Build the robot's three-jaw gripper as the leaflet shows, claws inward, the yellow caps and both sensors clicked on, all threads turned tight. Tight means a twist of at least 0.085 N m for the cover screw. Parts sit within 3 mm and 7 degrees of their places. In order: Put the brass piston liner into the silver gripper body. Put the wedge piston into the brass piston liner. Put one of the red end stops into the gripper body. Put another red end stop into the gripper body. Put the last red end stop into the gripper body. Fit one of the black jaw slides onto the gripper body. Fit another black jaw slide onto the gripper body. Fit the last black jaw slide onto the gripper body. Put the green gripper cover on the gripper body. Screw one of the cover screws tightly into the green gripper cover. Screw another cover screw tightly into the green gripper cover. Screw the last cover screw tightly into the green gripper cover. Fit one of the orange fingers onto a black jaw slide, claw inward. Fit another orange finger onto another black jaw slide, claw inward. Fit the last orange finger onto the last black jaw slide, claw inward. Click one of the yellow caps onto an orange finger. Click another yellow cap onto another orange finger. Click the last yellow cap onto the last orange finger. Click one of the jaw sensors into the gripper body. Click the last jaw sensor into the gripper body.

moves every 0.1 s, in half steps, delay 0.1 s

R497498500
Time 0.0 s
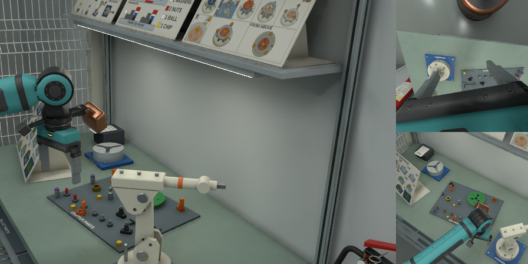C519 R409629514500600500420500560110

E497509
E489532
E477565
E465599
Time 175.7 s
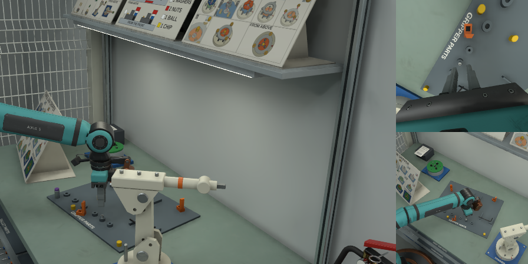C519 R421689583499600500496500600021

hold
hold
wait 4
R496496502
hold
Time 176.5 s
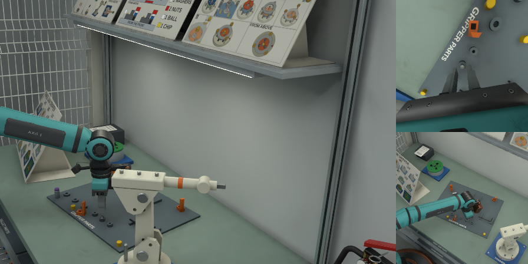C519 R422692582500600500495500600021

hold
R498498500
hold
hold
R498512500
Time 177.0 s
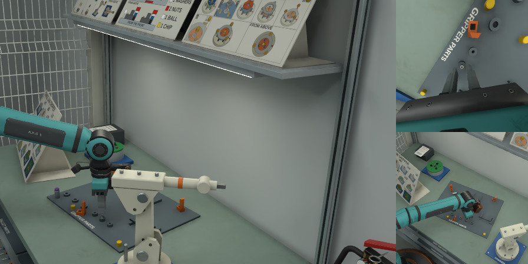C519 R422692583500600500495500600021

R498526500
R498532500
R496526500
hold
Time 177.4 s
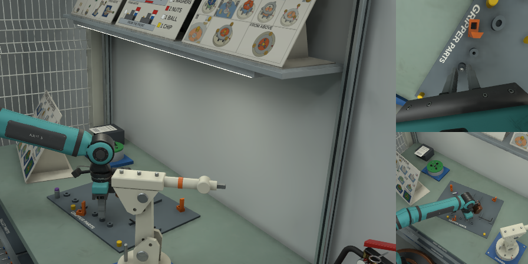C519 R422697583499600500495500600021

R498504500
hold
hold
R496498500500500500479
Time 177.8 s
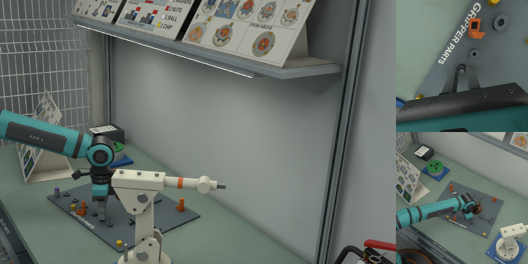C519 R422698583500600500495500600021

hold
hold
hold
R498482500
R498452500
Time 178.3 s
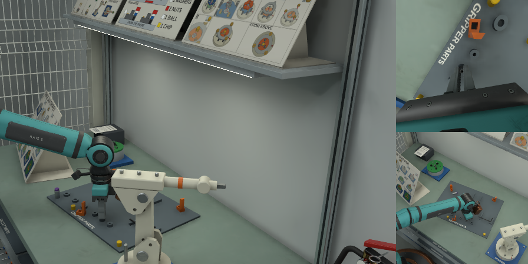C519 R421698583499600500495500600009

R495426516
R490412544
R480424583
R474448619
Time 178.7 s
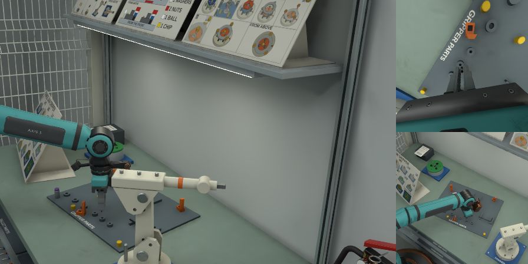C519 R421686587500600499495500600009

R469472641502492500500
R469488653502480500500
R467492654502454500500
R467494654502420500500
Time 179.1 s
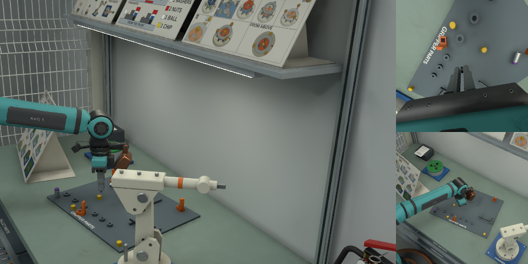C519 R416682609500600499489501599009

R467494649502390500500
R468494639502372501500
R471496628502366501500
R474496619502364501500
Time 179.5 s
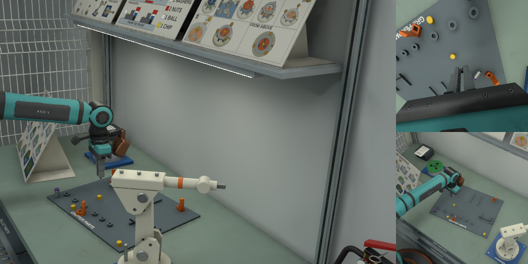C519 R412681634500600499434501575009

R475496611501362501500
R477494606501362502500
R477496603501362502500
R476496601502362502500
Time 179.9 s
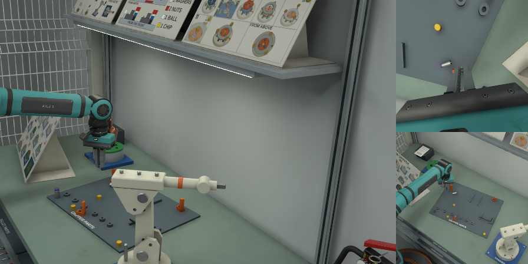C519 R408680652500600499400500507009

R477496601502362502500
R478496602502362500500
R479494603502362501500
R478496605500362500500
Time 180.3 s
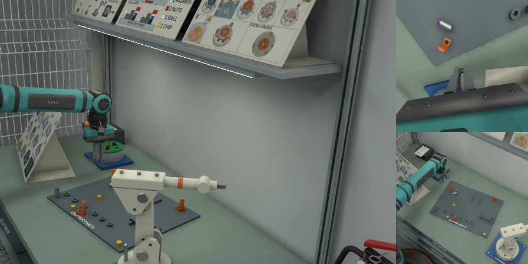C519 R404680669500600500425500433009

R477494608500362500500
R475496613500364500500
R473496620501364502500
R471496630500368502500
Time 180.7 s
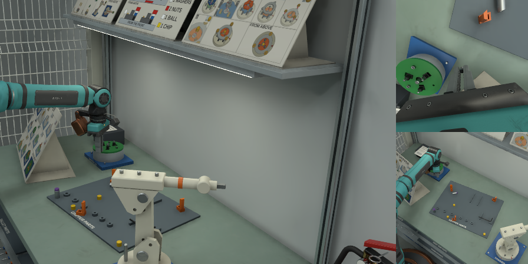C519 R401679687500600500495500400009

R472500625500384500500
R475508609502410500500
R482514577502440501500
R489512542502468501500
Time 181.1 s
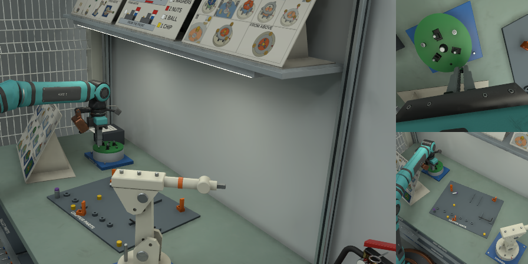C519 R397680707500600499555500417009

R497508515
hold
hold
hold
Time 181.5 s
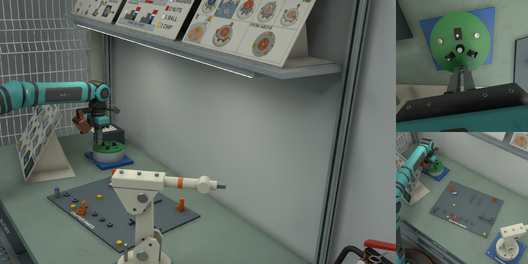C519 R396682711500600500563500422009

R498498499
hold
R498498499
R500502497
R501508496
R501514496
R501516498
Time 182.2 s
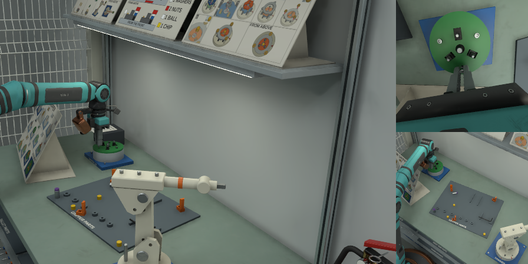C519 R396683711500600500563500422009

R500514500
R498512499
R498508499
R498504499
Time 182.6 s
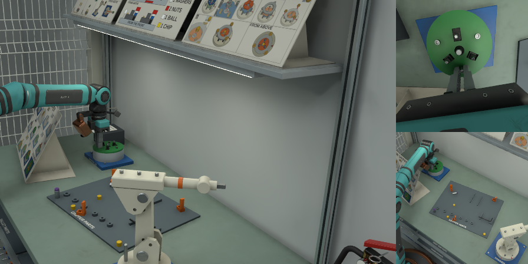C519 R396686711500600500563500422009

hold
hold
R498500499500544500500
R498500499500590500500
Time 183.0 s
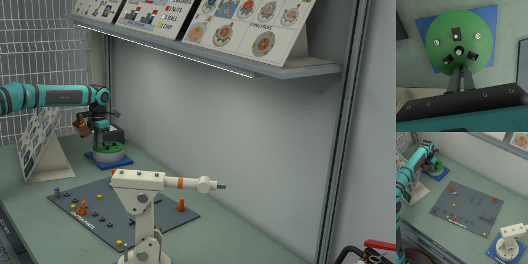C519 R396686711500600500562500422009

R498500499500626500500
R498500499500638500500
R498500499500642500500
R498500500500642500500
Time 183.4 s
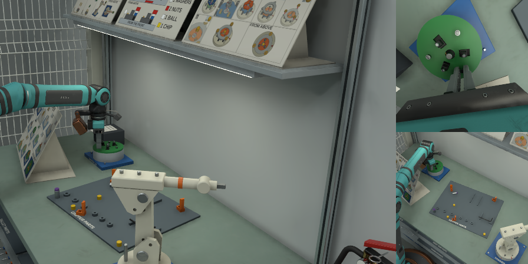C519 R396686711500600500499500400009

R498498500500642498500
R497498499500642500500
R497498499502642499500
R499498498502642499500
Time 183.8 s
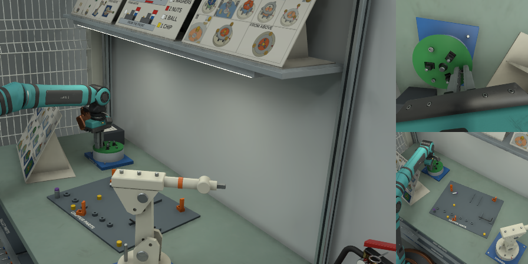C519 R396686711500600499427499432009

R498498499501642498500
R498498499500642500500
R498498500500640500500
R498498500500640500500
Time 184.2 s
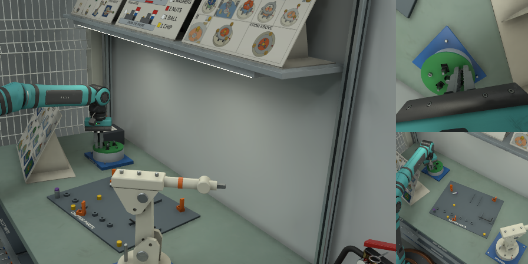C519 R396686711500600500400500507009

R498498498500640500500
R497498499499642498500
R497498499499642498500
R499498499500642500500
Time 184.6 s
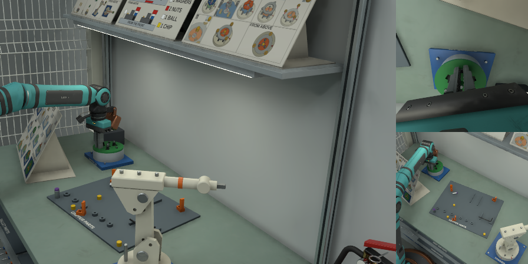C519 R396686711500600500436500577009

R498498499500640500500
R498498499500640500500
R498498500500640500500
R498498500500642500500
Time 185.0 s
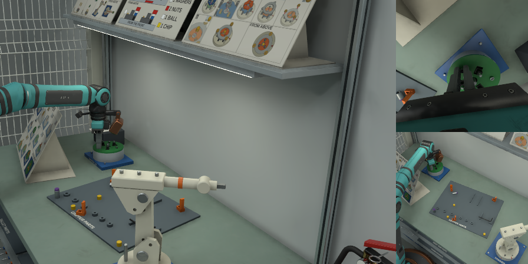C519 R396686711500600500512500599009

R498498500500642500500
R497498499500642500500
R497498500500640500500
R497498500500640500500
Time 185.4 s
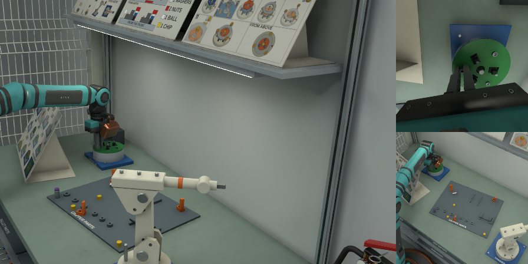C519 R396686711500600500581500559009

R498498499500640500500
R498498499500642500500
R498498500500622500500
R498498500500578502500
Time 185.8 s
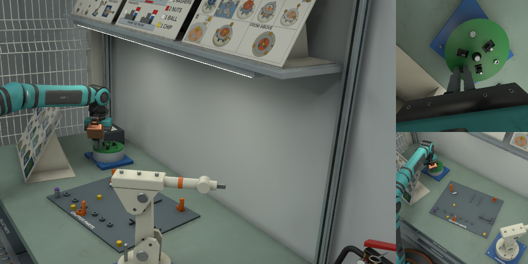C519 R396686711501600500598499483009

R498498501501536502500
hold
hold
hold
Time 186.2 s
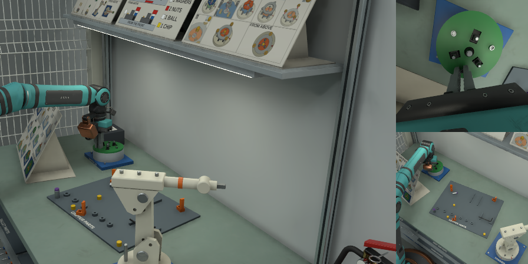C519 R396686711500600500591500459009

R498498501500454500510
R498496501500410500506
R497496499500374500500
R500496498502362500500
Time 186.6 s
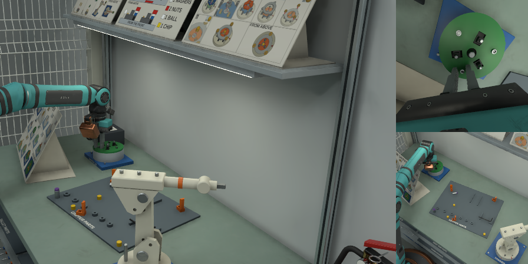C519 R396686711500600500599500487015

R498498496502358500500
R498498498500358500500
R499498497500358500500
R498496499500360500500
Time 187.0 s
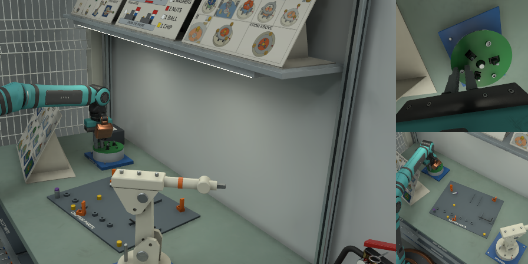C519 R396686711500600500578500563015

R499498499500360500500
R499498498502360499500
R499498498502358499500
R500496498502358500500
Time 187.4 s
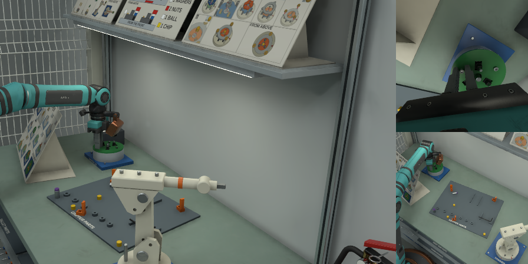C519 R396686711500600500508500600015

R500496498500358500500
R498498500500360500500
R498498499500360500500
R498498499500360500500
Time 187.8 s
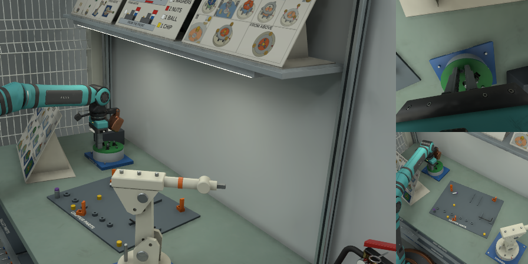C519 R396686711500600500433500574015

R499496499500358500500
R499498498500358500500
R499498498501358502500
R500498498500360502500
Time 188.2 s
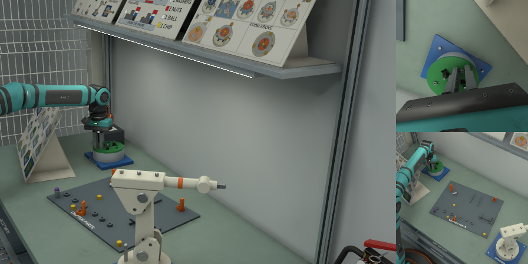C519 R396686711500600500400500502015

R500496498500360500500
R498496499500360500500
R498496499500358500500
R498498499500358500500
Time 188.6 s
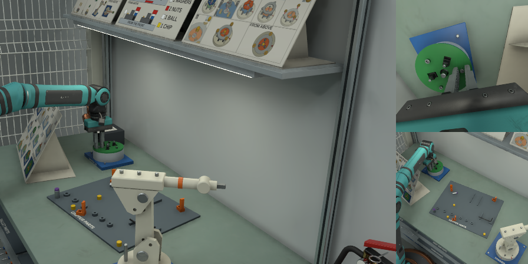C519 R396686711500600500429500429015

R499498498500358500500
R499498498500360500500
R499498498500360500500
R500498498500360500500
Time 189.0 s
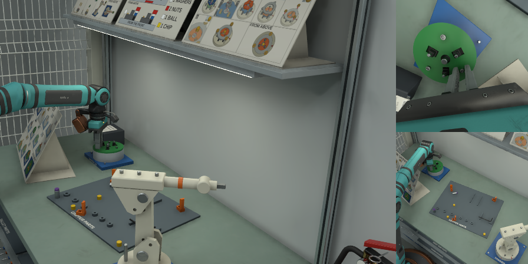C519 R396686711500600500503500400015

R498498498500380500500
R498496499500422500500
R498496499500462500500
hold
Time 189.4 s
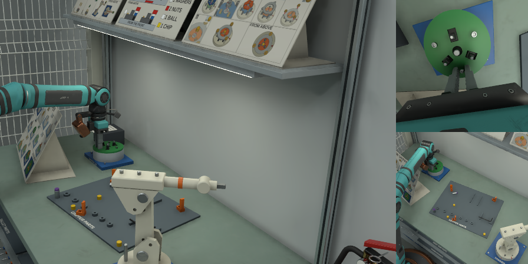C519 R396686711500600501561500421015

hold
hold
R498498499500546500485
R498498499500592500500
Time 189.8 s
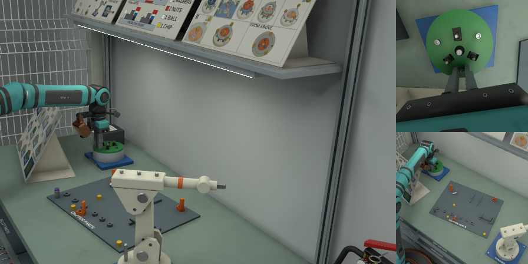C519 R396686711500600500562500422014

R498498499500626500500
R498498499500638500500
R498498499500640500500
R498498500500642500500
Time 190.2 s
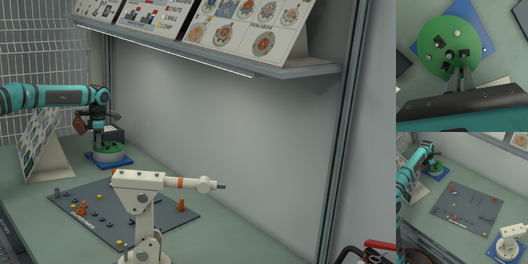C519 R396686711500600500499500400009

R500498500500640500500
R499498498500640500500
R499498498502640499500
R499498499501642499500
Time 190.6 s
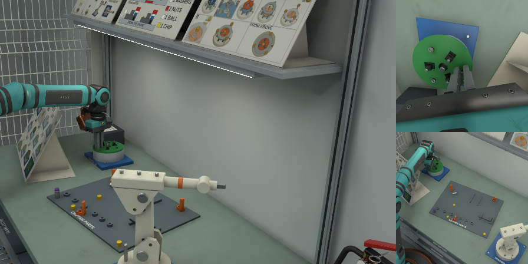C519 R396686711500600499427499432009

R498498499501642498500
R498498499500642500500
R498498500500640500500
R498498500500640500500
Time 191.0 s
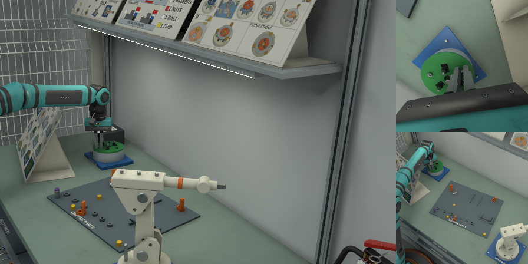C519 R396686711500600500400500507009

R498498500500640498500
R499498498499642498500
R499498498501642497500
R499498499501642499500
